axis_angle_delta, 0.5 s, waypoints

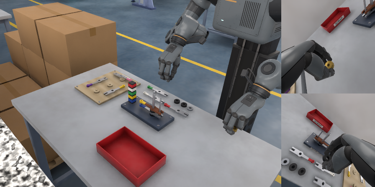R 483 -42 136, 0 1 -100, 99 14 0, 19, tips 17 29 123, 25 65 124, 6 63 124, -14 43 56. L 476 279 76, 1 0 -100, -100 4 -1, 21, tips 17 -27 123, 25 -65 125, 6 -64 124, -14 -42 56. Base. Camera 1122 575 619, -52 -66 -55, -79 61 2

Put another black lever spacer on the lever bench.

right position: -3.4 -1.1 -10.2; rotation: -0.34 0.94 -0.01 0.4; gripper: 0.4; thumb: 0.2 1.5 -0.4; index: -0.1 -0.9 -0.3; middle: 0.0 -0.5 -0.3; ring: 0.0 0.0 0.0
left position: 0.0 0.0 0.0; gripper: 0.6; thumb: 0.2 -1.6 -0.4; index: 0.0 0.9 -0.3; middle: 0.0 0.7 -0.2; ring: 0.0 0.0 0.0
base: 0.0 0.0 0.0
